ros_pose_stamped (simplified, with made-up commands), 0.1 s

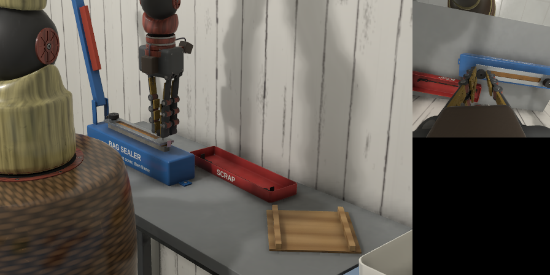R 418 238 115, 0 0 -100, -32 95 0, 24. Camera -273 -989 576, 52 79 -33, 84 -55 0
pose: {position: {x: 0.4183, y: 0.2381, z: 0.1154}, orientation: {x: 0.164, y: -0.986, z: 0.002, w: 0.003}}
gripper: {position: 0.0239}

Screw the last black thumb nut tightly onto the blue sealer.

pose: {position: {x: 0.4182, y: 0.2374, z: 0.1131}, orientation: {x: 0.164, y: -0.987, z: 0.001, w: 0.003}}
gripper: {position: 0.0193}
